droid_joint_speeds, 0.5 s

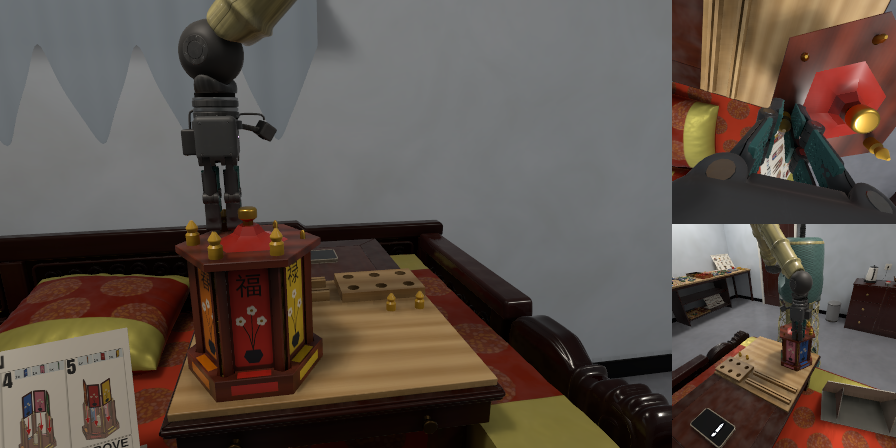R joints 130 5 31 92 -36 -49 -24, 787 -5 450, 1 0 -100, -92 39 -1, 13. Torso joints 668. Base. Camera 166 191 599, 82 -52 -25, -54 -84 -1

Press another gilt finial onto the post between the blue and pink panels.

[0.04, 0.01, 0.01, 0.01, 0.01, -0.03, -0.01, 0.92, 0.000, 0.000, 0.000, 0.000]
